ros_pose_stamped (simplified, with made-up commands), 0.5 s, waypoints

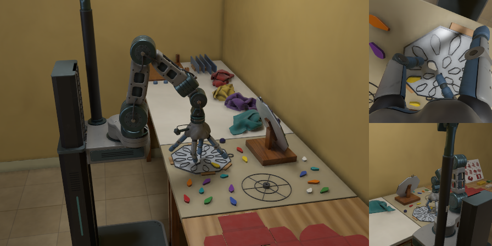R 360 -188 47, 1 1 -100, 47 88 1, 47, tips 0 -33 158, 118 0 143, 0 33 157, -120 0 142. Base. Camera 23 -1645 884, 17 89 -42, 98 -19 0
pose: {position: {x: 0.3600, y: -0.1879, z: 0.0467}, orientation: {x: 0.241, y: 0.970, z: 0.005, w: 0.004}}
gripper: {position: 0.0470}
thumb: {thumb_x: 0.0000, thumb_y: -0.0334, thumb_z: 0.1575}
index: {index_x: 0.1182, index_y: 0.0000, index_z: 0.1433}
middle: {middle_x: 0.0000, middle_y: 0.0326, middle_z: 0.1572}
ring: {ring_x: -0.1198, ring_y: 0.0000, ring_z: 0.1420}
base: {forward: 0.0000, left: 0.0000, turn_left: 0.000}

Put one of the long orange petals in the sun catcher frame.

pose: {position: {x: 0.3121, y: -0.2905, z: 0.0622}, orientation: {x: 0.139, y: 0.990, z: 0.002, w: 0.001}}
gripper: {position: 0.0493}
thumb: {thumb_x: 0.0000, thumb_y: -0.0343, thumb_z: 0.1576}
index: {index_x: 0.1233, index_y: 0.0000, index_z: 0.1382}
middle: {middle_x: 0.0000, middle_y: 0.0345, middle_z: 0.1574}
ring: {ring_x: -0.1237, ring_y: 0.0000, ring_z: 0.1377}
